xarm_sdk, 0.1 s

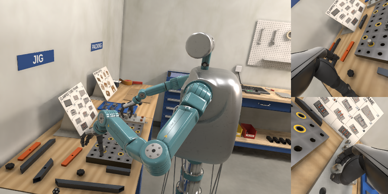R 563 -397 47, 0 0 -100, 98 18 0, 34, tips 15 22 124, 24 71 125, 6 71 125. L 462 300 168, 0 0 -100, -94 34 0, 96, tips 15 12 123, 21 -106 124, 4 -106 125. Base. Camera 11 1108 733, 25 -92 -30, -95 -29 10
right.set_servo_cartesian([563.3, -396.7, 46.9, 179.7, -0.1, 100.3])
right.set_gripper_position(298)
right.move_thumb(15.4, 22.3, 124.1)
right.move_index(24.0, 70.9, 125.4)
right.move_middle(6.2, 71.1, 125.0)
left.set_servo_cartesian([462.0, 300.3, 167.7, -179.9, 0.1, -109.9])
left.set_gripper_position(850)
left.move_thumb(15.2, 12.0, 123.1)
left.move_index(21.2, -105.6, 124.2)
left.move_middle(4.1, -106.2, 125.3)
base.move(0.0, 0.0, 0.0)

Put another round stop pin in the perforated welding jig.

right.set_servo_cartesian([563.3, -396.1, 47.0, 179.6, 0.0, 100.2])
right.set_gripper_position(296)
right.move_thumb(15.5, 22.0, 124.1)
left.set_servo_cartesian([462.1, 300.5, 167.6, -179.9, 0.1, -109.9])
base.move(0.0, -0.1, 0.0)
